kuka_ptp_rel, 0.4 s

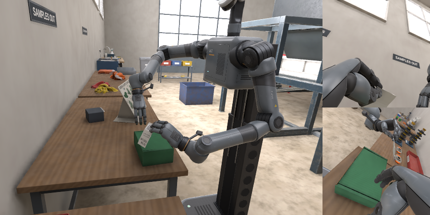R joints 65 61 -84 107 98 -45 -32, 495 -110 155, -10 -13 -99, 10 98 -14, 82, tips 17 -3 124, 28 96 125, 6 96 125, -17 97 121. L joints -20 12 4 103 137 -49 -76, 477 151 207, 51 -85 -15, -59 -22 -77, 0, tips 17 -42 122, 24 -54 124, 6 -53 124, -13 -51 120. Torso joints 791. Base. Camera 675 972 563, -25 -92 -30, -97 25 4

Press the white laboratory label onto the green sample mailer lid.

R: GRIP(82.2)
L: PTP_REL {A1 2.58, A2 -1.49, A3 -7.07, A4 -2.19, A5 -1.60, A6 -2.88, A7 -0.50}
